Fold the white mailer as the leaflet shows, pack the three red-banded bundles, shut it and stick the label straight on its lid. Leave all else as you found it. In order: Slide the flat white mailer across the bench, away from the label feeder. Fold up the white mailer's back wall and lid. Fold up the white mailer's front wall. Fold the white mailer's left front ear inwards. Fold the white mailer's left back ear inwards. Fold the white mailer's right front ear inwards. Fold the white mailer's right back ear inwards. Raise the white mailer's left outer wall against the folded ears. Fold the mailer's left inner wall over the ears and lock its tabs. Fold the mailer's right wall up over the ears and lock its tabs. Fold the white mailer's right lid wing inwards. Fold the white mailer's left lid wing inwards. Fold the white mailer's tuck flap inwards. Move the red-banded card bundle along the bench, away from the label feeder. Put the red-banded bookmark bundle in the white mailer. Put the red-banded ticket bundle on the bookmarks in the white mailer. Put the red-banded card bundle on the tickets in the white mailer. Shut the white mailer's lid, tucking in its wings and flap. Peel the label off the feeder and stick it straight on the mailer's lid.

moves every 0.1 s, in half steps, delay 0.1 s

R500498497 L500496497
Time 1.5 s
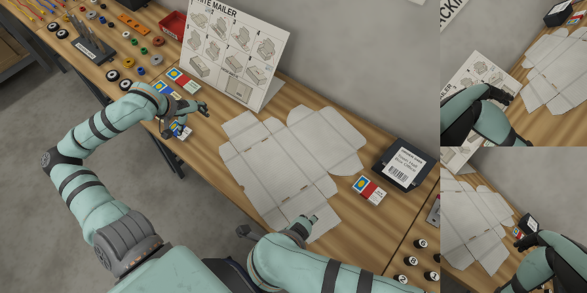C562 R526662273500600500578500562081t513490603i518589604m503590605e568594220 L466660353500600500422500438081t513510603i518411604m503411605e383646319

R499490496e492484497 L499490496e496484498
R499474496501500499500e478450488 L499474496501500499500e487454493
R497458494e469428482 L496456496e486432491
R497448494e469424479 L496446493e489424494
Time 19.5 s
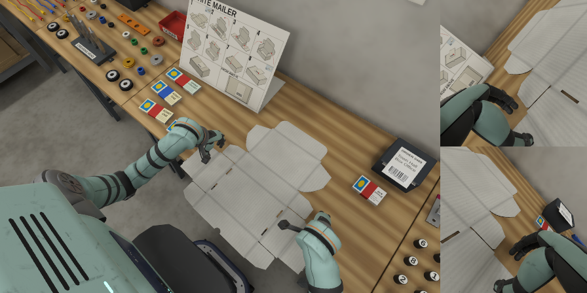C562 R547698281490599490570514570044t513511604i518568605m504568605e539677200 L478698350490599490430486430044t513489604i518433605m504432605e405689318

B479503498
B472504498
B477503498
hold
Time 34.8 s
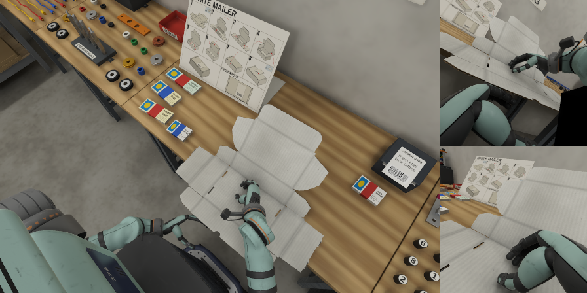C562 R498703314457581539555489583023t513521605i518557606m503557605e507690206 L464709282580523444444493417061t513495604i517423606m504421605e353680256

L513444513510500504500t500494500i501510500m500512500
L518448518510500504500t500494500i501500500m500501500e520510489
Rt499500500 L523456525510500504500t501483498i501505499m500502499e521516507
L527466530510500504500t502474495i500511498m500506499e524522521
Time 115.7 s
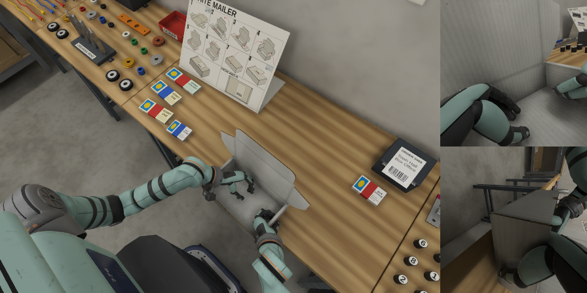C562 R522702290559568543434511574010t515528604i516549603m504551604e524682186 L502703311538582457418509444022t512479605i517443605m504446604e399693300

R534492528t500498500i500503500m500503500e517490517 L497492506499494504500m499499502
R542490537t499490500i500510501m500508500 L501484513499492504500m499498502e501492521
R537492534503496497500t498486500i501514502m500511501 L511484520499494501500m499498501e507486538
R530494533501496499500t498488500 L521492524500496500500m500498499e520488531
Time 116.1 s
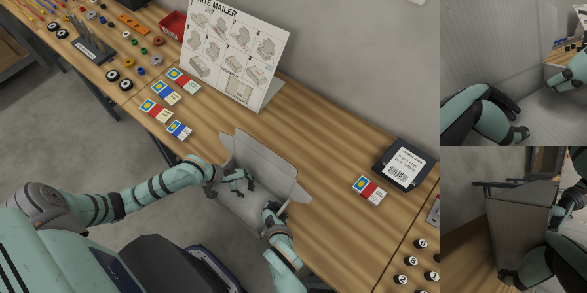C562 R529701296559567545432511573021t515523604i516556604m504557604e527680189 L503702314538582458420507441022t512479605i517443605m503445606e399693302

R530496533501496499500i501506501 L525496528500496500500m501498499
R532496535501494499500t499498500m500503500 L530496533500494500500m501498499
R535498538500494500500 L532498533500494500500
R532498535500494500500 L530500530500494500500
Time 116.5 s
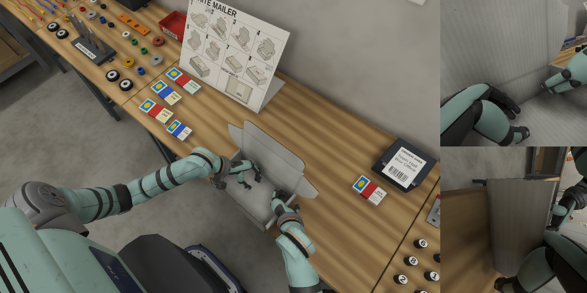C562 R536700304558566547430511570038t513514604i517565605m504564605e533676196 L510701320540582459422507438023t512479605i517443605m504443605e404690307

R527498530 L523498525
R517498520500496500500 L514496517501496499500
L504496507
R494490494 L499500496
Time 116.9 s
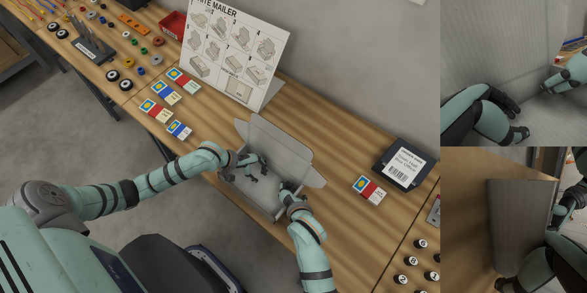C562 R542701310556567549427511568039t513514604i518565605m504565605e537671202 L515701325541582460424507436023t512479605i517443605m504443605e410689310

R482480482 L496506487
R475466475 L496514484
R473454473 L497520492
R475446475 L497518497
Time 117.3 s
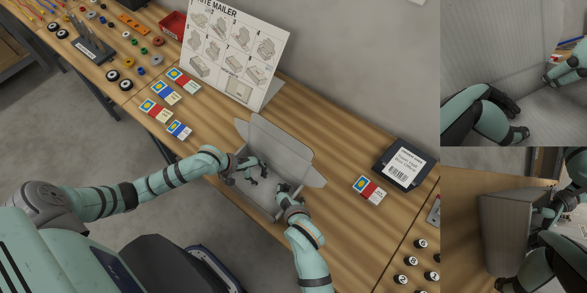C562 R538695306556567549427511568039t513514604i518565605m504565605e537671199 L514703323542582461424508436023t512479605i517443605m504443605e409689308

R477438477 L497518497
R486444483e510488496
R493472493e503498500 L499516499
Lm499501502
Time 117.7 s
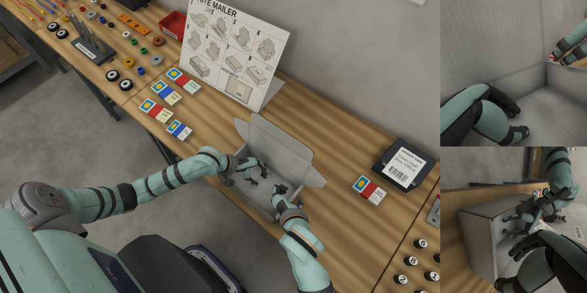C562 R534684301556567549427511568039t513514604i518565605m504565605e540668197 L514704323542582461424509436023t513478604i517443605m505442604e409689308

Lm498501502
Lm498501503
R500496500
R500496500501502501500 Lm498500503
R506496497501506513500
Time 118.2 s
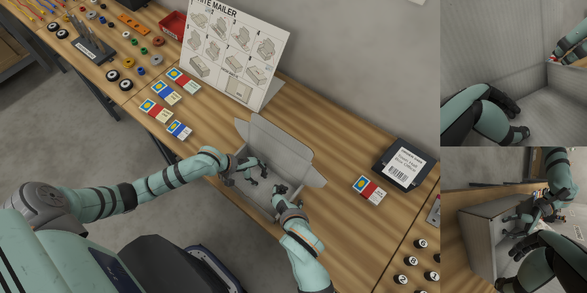C562 R534684301556567549427511568039t513514604i518565605m504565605e540668197 L514703323542582461424509436023t513479605i517443605m504444604e409689308

R513494493501510527500 Lm497499503
R516494490500512534500
R516494490500512534500
R517494492500512534500
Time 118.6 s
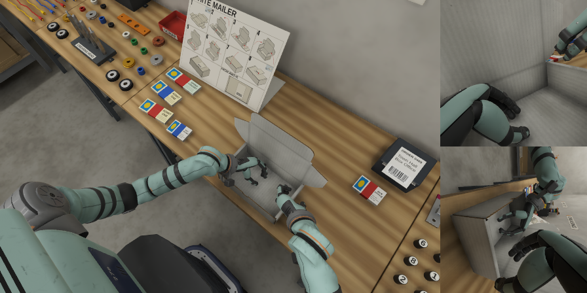C562 R536683300547575546431499573039t513514604i518565605m504565605e540667195 L514703323543582461424509436023t512479605i517443605m504444605e409689308

R517494492501514535500 Lm498498503
R516494490501514535500
R516496490500512534500
R517494492500512534500
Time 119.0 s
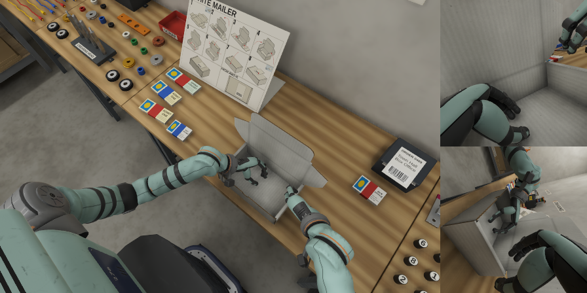C562 R539683298530585543442481579039t513514604i518565605m504565605e541666192 L514703323543582461424509436023t512479605i517443605m503444605e409689308

R517494492500512534500
R517496492500514534500 Lm498497504
R516496490500514534500
R514496492501512535500
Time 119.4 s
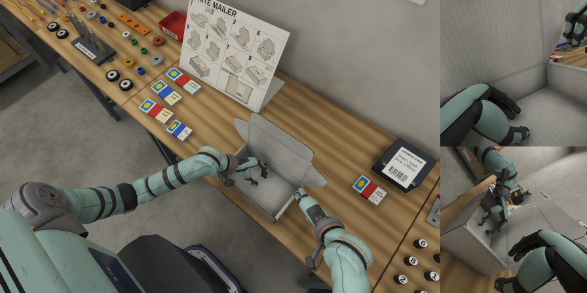C562 R542682295511591541456468584039t513514604i518565605m504565605e542665189 L514703323543582462424509436023t512479605i517443605m503444605e409689308

R516496493501512535500
R516496493500514534500
R516496493500514534500 Lm498496503
R514498494500512534500
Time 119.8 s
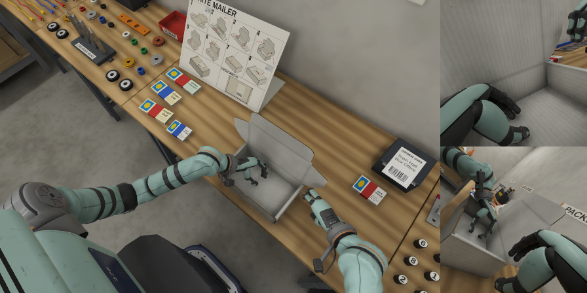C562 R545682293491591541475458587039t513514604i518565605m504565605e541665187 L514703323543582462424510436023t512479605i517443605m503444605e409689308

R513496496501512533500e490510499
R511496497501512533500
R511498497500514534500
R511498497501514535500 Lm498495503
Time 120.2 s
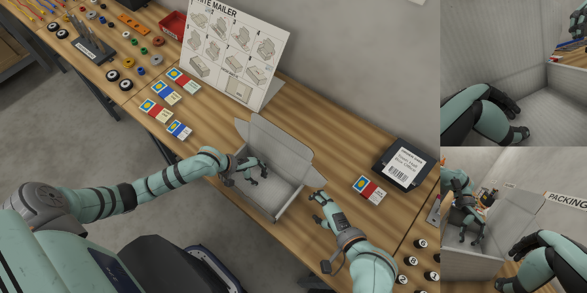C562 R548681292472585544495453588039t513514604i518565605m504565605e540667186 L514703323543582462424510436023t512479605i517443605m503444605e409689308

R511498500501512535500
R511498500500512534500
R510498501500514534500
R508498500500514534500
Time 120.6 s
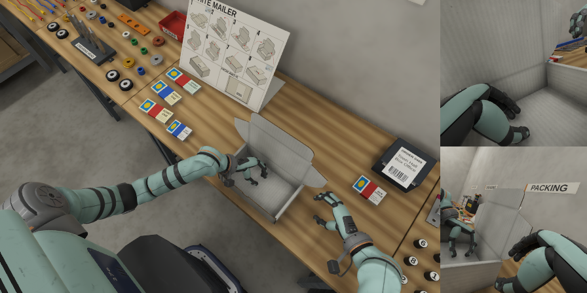C562 R550681292454575548516454587039t513514604i518565605m504565605e538668185 L514703323543582462424509436023t512479605i517443605m503443605e409689308

R508500500500512534500
R510498501500512534500
R508498503500514534500
R510498504500514534500
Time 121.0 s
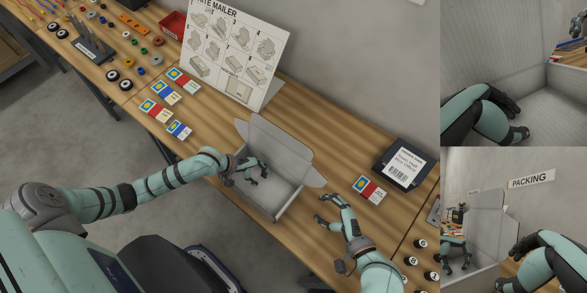C562 R551680292441561553536461585039t513514604i518565605m504565605e537670185 L514703323543582462424509436023t512479605i517443605m503443605e409689308

R513498507501512535500 Lm498495503
R517498514501512535500
R520498520500514534500
R525498531500514534500
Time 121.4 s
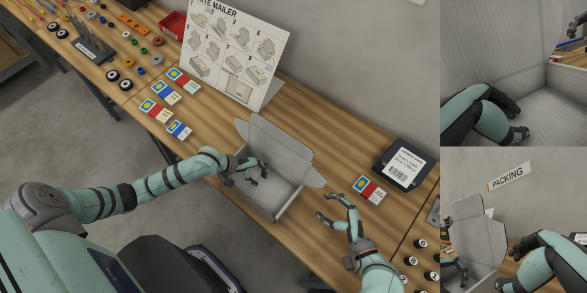C562 R554680293432544559553473580039t513514604i518565605m504565605e536671186 L514703323543582462424509436023t512479605i517443605m503443605e409689308

R532498541501514533500
R537498548501514533500
R535496550500514534500 Lm497495504
R514492557500510528500
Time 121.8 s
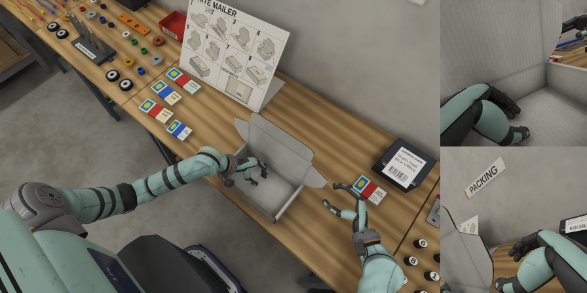C562 R561679302430525567566488574039t513514604i518565605m504565605e536672195 L514703323543582462424509436023t512479605i517443605m503443605e409689308

R490490561500508520500
R487492541500506511500 Lm498494504
R494494514
hold
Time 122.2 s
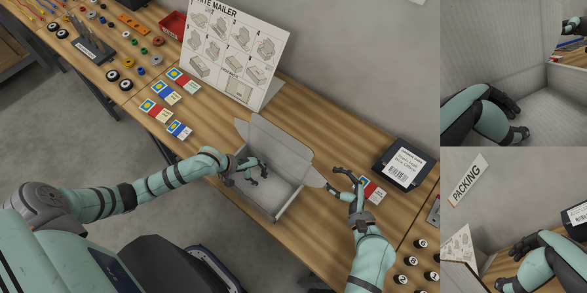C562 R562677313431513571571499570039t513514604i518565605m504565605e536671204 L514703323543582461424509436023t512479605i517443605m503443605e409689308

hold
Lm498494504
hold
R499498501
Lm497493504
hold
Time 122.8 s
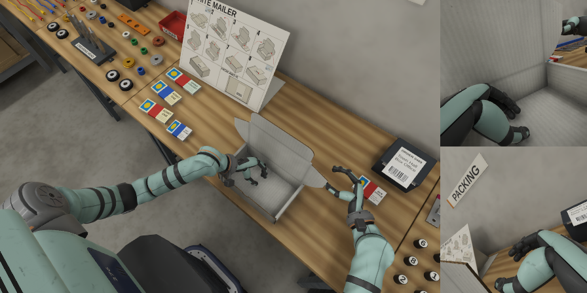C562 R561677313431513571572499570039t513514604i518565605m504565605e536671204 L514703323543582462424509436023t512479605i517443605m504443605e409689308

hold
R483498494497500500500
R467498487
R462496482499500501500
R459494479
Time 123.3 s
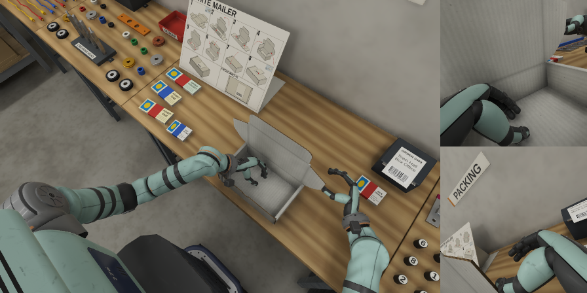C562 R557677311431514571572500570038t512514604i518565605m504565605e536672200 L514703323543582462424509436023t512479605i517443605m503443605e409689308

R456490484
R455490491t501498501 Lm498492504
R458490503
R458488517t501495501
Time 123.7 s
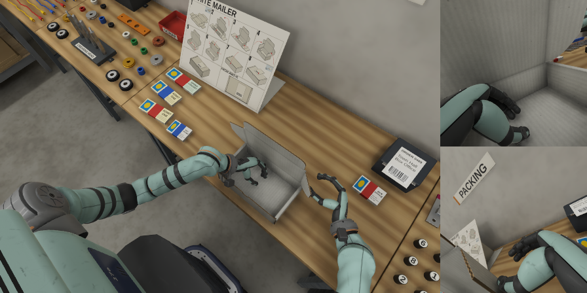C562 R549676307431514571572501570034t512518604i518565605m504565605e536672193 L514703323543582462424509436023t512479605i517443605m503443605e409689308

R465486530t502493501e516486513
R472486534t503493501
R483492525t503493500
Rt502496500
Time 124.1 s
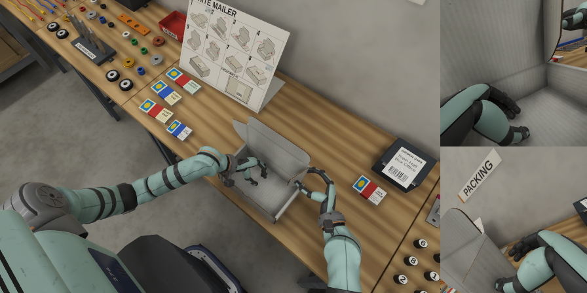C562 R542673313431514571571500570040t513513605i518565605m504565605e538670194 L514703323543582462424509436023t512479605i517443605m503443605e409689308

hold
Rt501500500 Lm498492504
hold
Rt501501500e487514504
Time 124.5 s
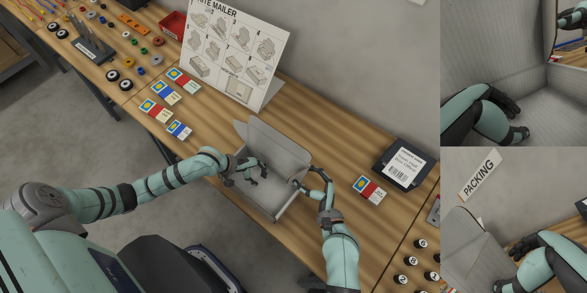C562 R542673313431514571571501570042t513510605i518565605m504565605e538670195 L514703323543582462424509436023t512479605i517443605m504443605e409689308

Rt500502500e469532511
R500498503t500503500e458542514
Re458538517
Rt500503500
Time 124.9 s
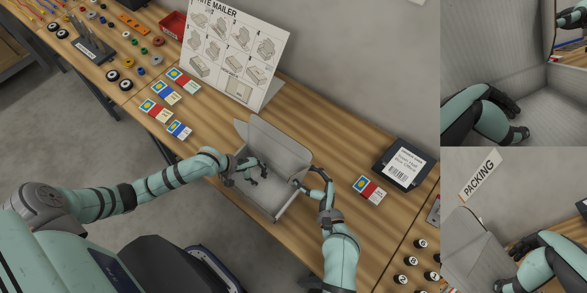C562 R542673313431514571571501570041t513512605i518565605m504565605e533675197 L514703323543582462424509436023t512479605i517443605m504443605e409689308

hold
Rt500503500 Lm497492504
hold
hold
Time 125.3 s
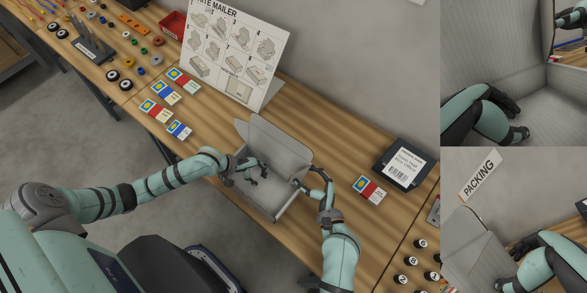C562 R542673313431514571571501570039t513513605i518565605m504565605e530678198 L514703323543582462424509436024t512479605i517443605m504443605e409689308

R486488506t500505500i500495500m499496501
R475476511t499510500i500490500m499491501
R475474520t500504499i500497499m500499500e503496511
R482474527t501507499i500496499m500499499e501498521
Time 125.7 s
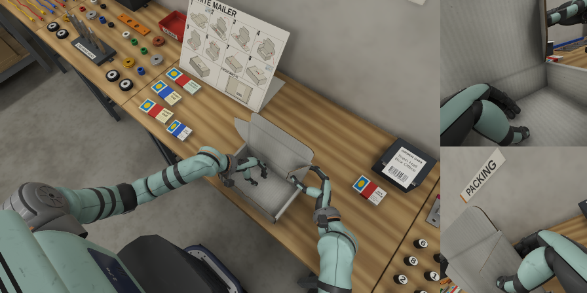C562 R538670314431514571572501570030t511518605i518560606m503561606e531677198 L514703323543582462424509436023t512479605i517443605m503443605e409689308

R482476530t502505499
R484480527t502507499i500495499m500497499
R492486517m500497500
R499494507t501505499i500495499
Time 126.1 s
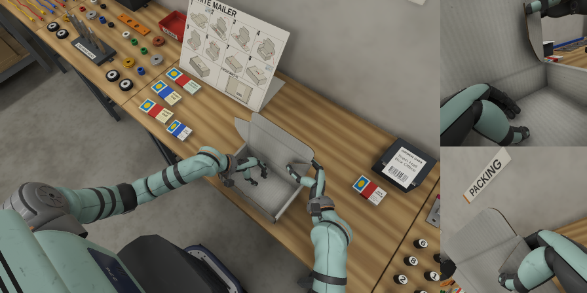C562 R535666320431514571571501570023t512523604i517558604m503560604e531676203 L514703323543582462424509436023t512479605i517443605m503443605e409689308

Rt501505499i500495500m500498500
Rt501506499i500495500m500498500
Rt501507498i500494499m500497499
Rt501508498i500494498m500497499
